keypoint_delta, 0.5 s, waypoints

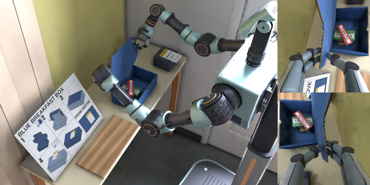R 1 1258 1483, -47 82 -32, -78 -22 58, 2, tips 0 -11 146, 12 8 147, -12 8 147. L -147 1259 1214, 2 82 58, 91 22 -34, 9, tips 0 14 145, 12 -14 147, -12 -11 147. Base. Camera 2248, 1 74 67, 100 -1 0

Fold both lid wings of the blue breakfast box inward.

R505499493497500507506504505t500514493i500490495m500489495 L508498501488499499503506489t500497500i500509500m500505500 B500500500
